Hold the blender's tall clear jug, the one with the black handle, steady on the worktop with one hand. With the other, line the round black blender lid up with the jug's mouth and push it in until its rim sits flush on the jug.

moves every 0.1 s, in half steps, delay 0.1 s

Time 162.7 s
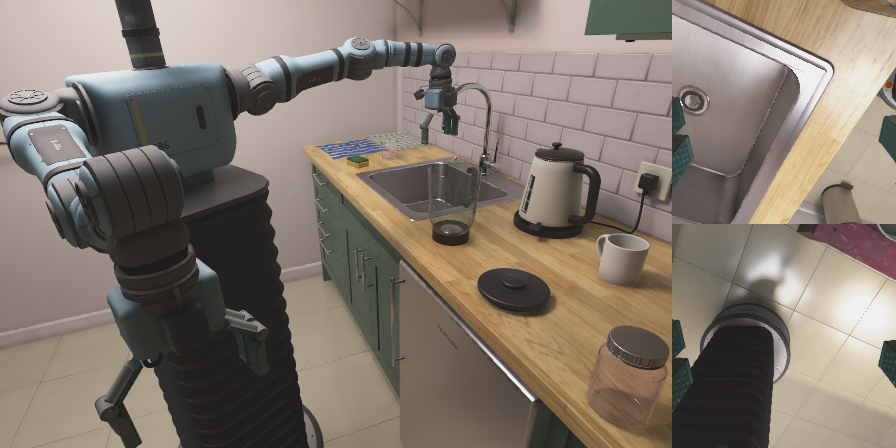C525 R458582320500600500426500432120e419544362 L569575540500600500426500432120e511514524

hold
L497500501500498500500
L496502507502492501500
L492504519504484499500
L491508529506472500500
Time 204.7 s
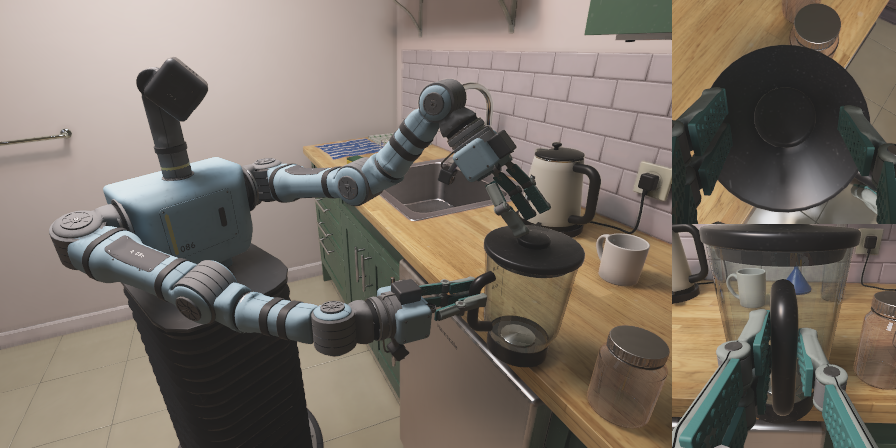C525 R546598378594506533533499406017e437593385 L569569392552576460438500421074e506569441

L521460567499510491540
L542472580498516485540
L556482589498522479540
L557492587499526475531
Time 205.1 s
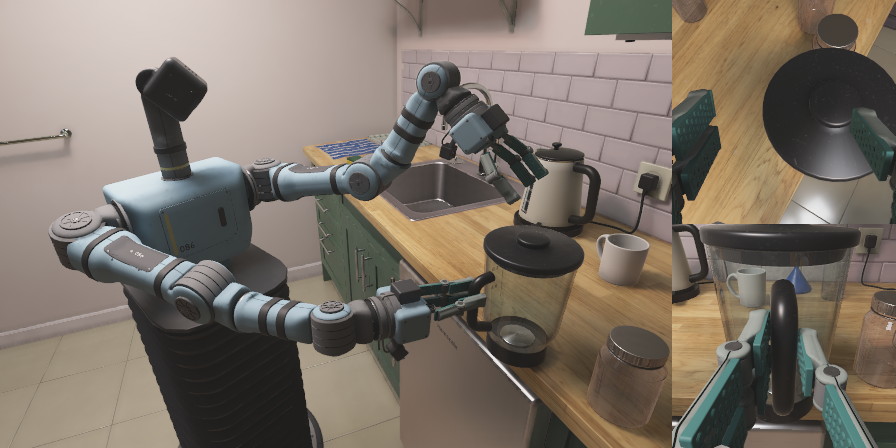C525 R546598378594507533533499406017e437593385 L576561409555569453430507429107e514571452

L551504585502530473500
L544524581503536470500
L531546568505540470500
L512566543503542478500
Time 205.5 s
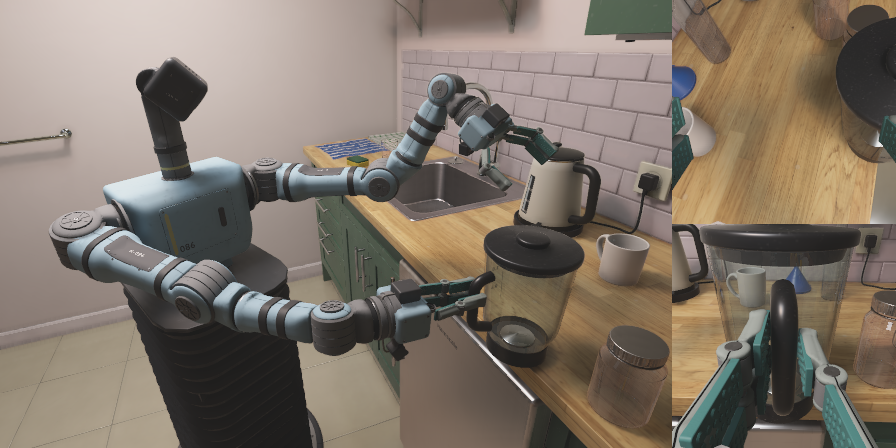C525 R546598378594507533533499406017e437593385 L586566426554558439417526450120e521582472

L495580517500542487500
L481592494496540499500
L471596478491534508500
L466598467487528515500
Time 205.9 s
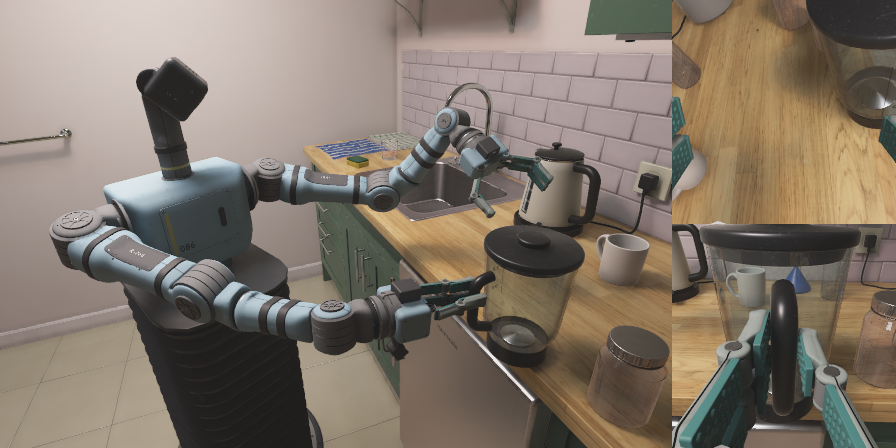C525 R546598378594507533533499406017e437593385 L582585426537554424407528475120e521595486

L464592462485522521500
L462590455482518524500
L465582451482512526500
L469568453482508524500
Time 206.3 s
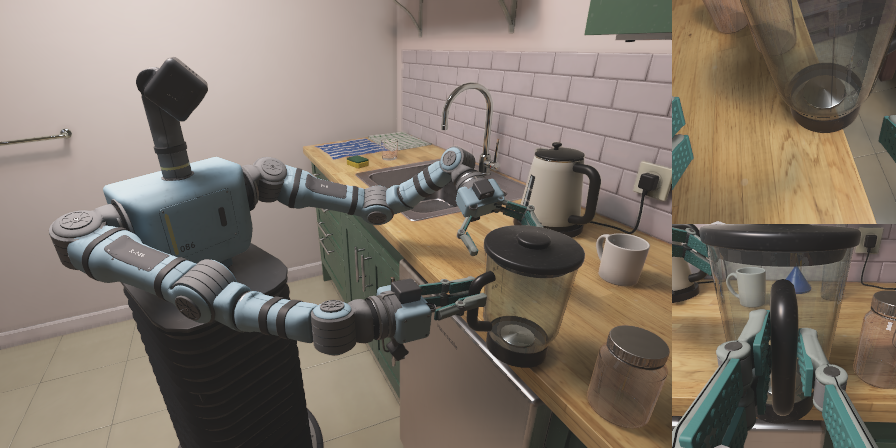C525 R546598378594507533533499406017e437593385 L575603417519548414402512485120e517606489

L474554456484504518500
L481534467488502511500
L490520478491500508500
L495508490
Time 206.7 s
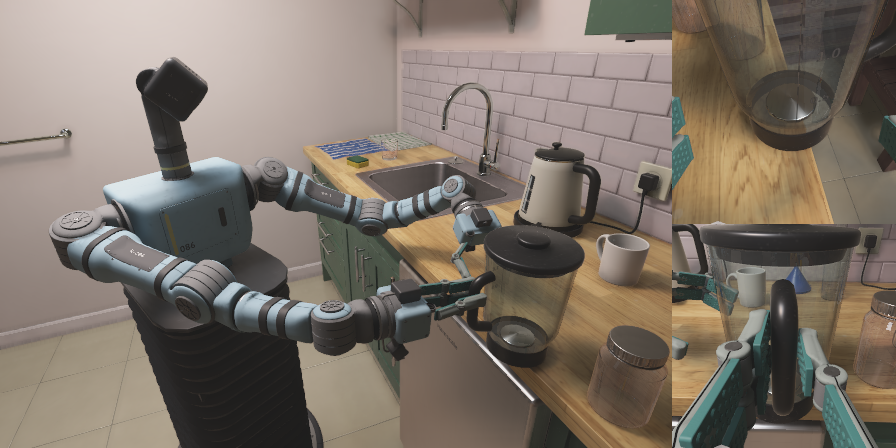C525 R546598378594507533533499406017e437593385 L571612410513541410401501487120e515612488

hold
L500500500
hold
L499500497
L500502492
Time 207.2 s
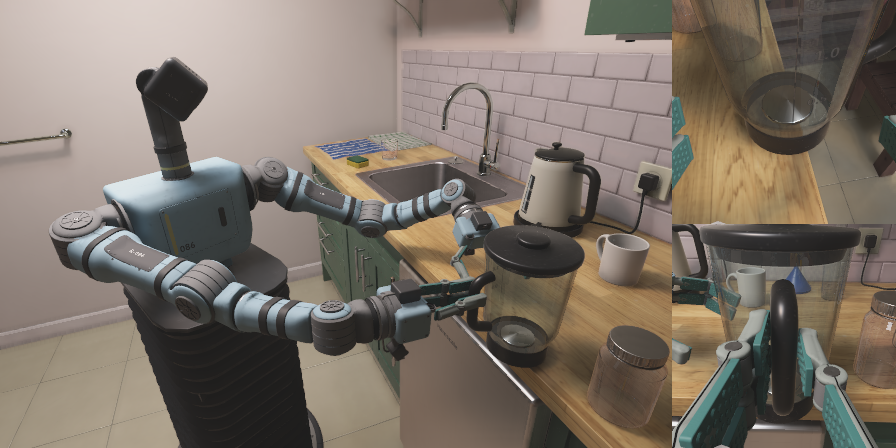C525 R546598378594507533533499406017e437593385 L571612410513541409401500486120e515612487

L500506485
L503512471
L503518457
L506524447
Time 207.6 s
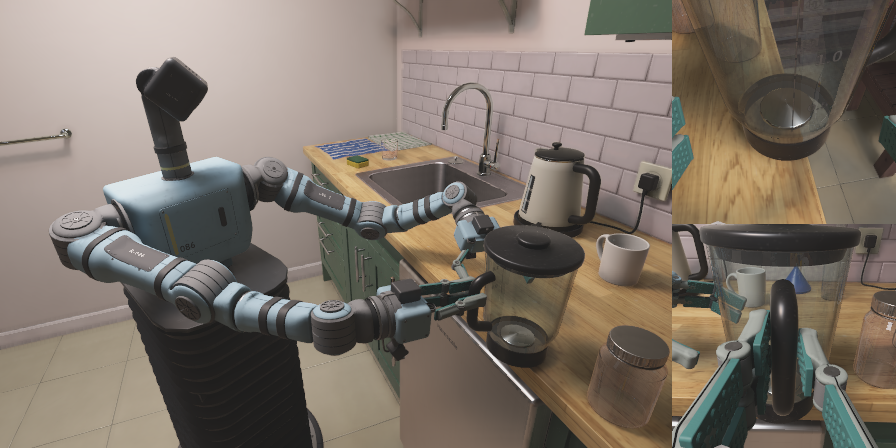C525 R546598378594507533533499406017e437593385 L571614405512540409401500487120e514613482

R498500499503500499500 L506524447
L505518458
L502510473
L500506485
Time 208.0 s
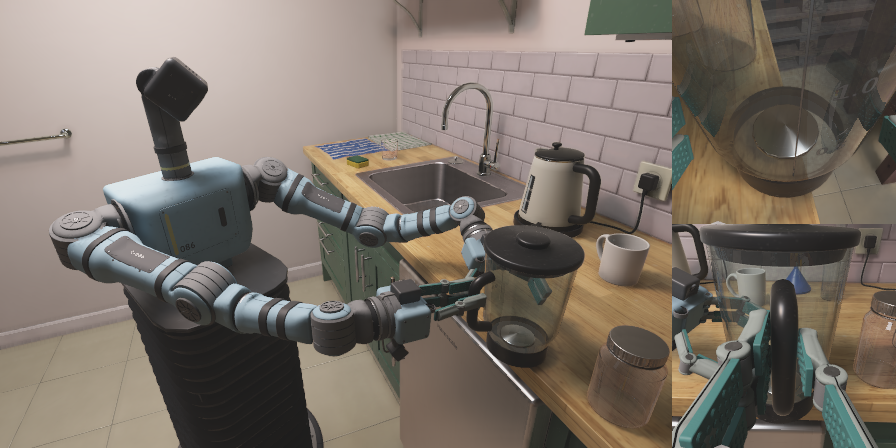C525 R545598378594506533533499406017e437594385 L572618395512540409401500487120e514612473

L500504492
hold
hold
L501500498500500500490
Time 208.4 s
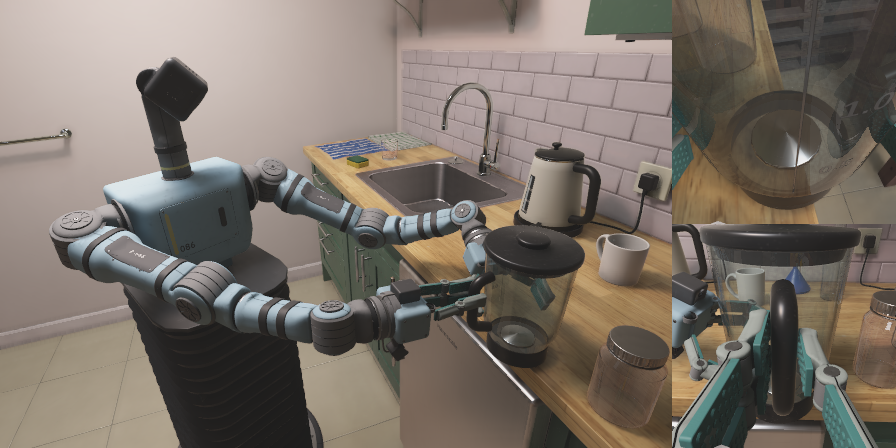C525 R546598378594506532533499405017e437594385 L572619394513540409401500486120e514612472

hold
L501500498500500500491
hold
hold
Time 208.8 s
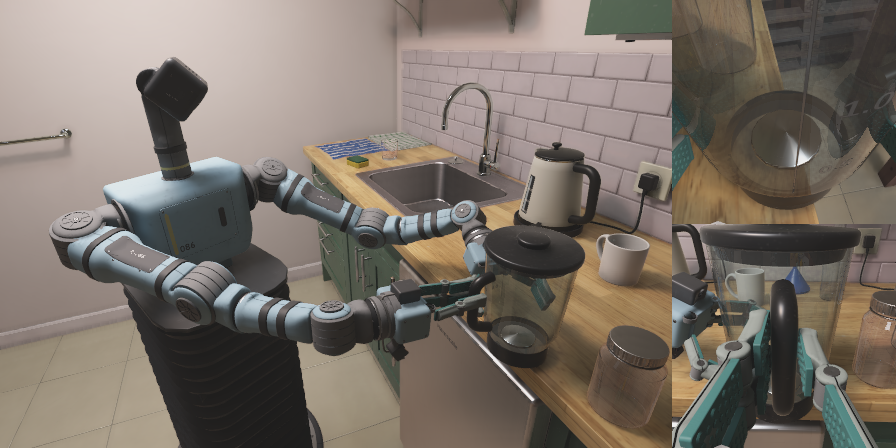C525 R546598378594506532532499405017e437594385 L573619394512540409401500487119e514612472

hold
hold
hold
R499500502502500501538
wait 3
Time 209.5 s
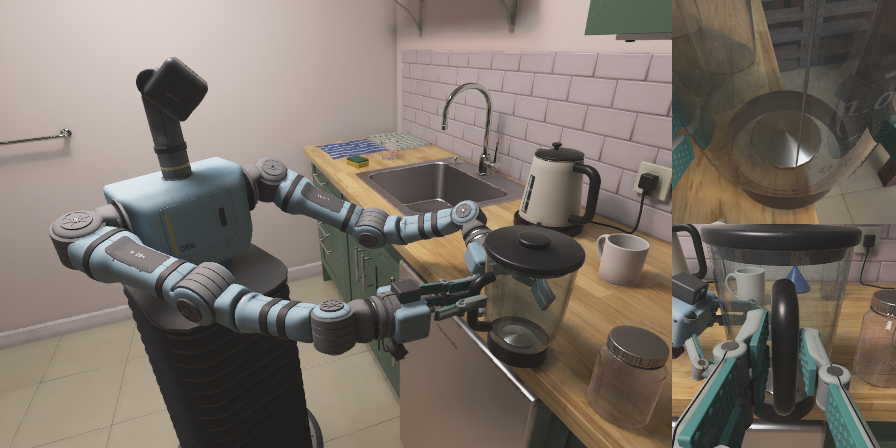C525 R546598378594507532532500405035e437594385 L573619394512540409401500487119e514612472

hold
hold
R497498495 L500500500500498500500
R496498492 L499500502500496500500
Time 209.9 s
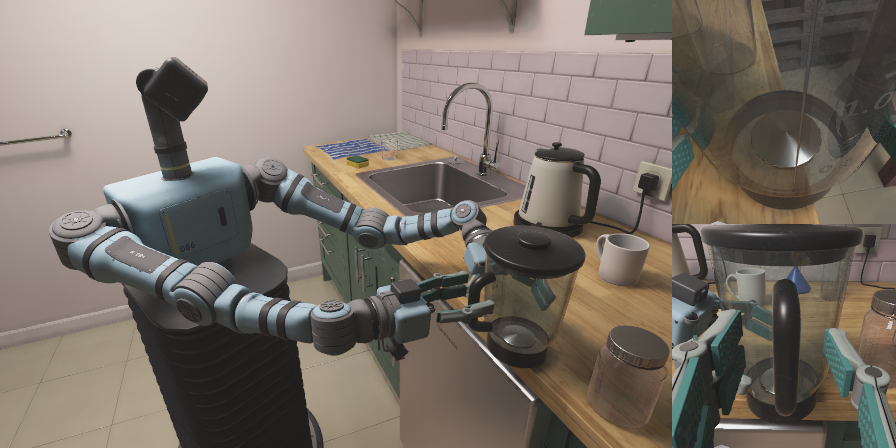C525 R546598378594506532533500405056e437594385 L573619394513540409401500486119e514612472

R490500486 L501500509500490500500
R483500480 L504500514501482498500
R474498475 L505502518501474498500
R465498472 L506502523500470500500
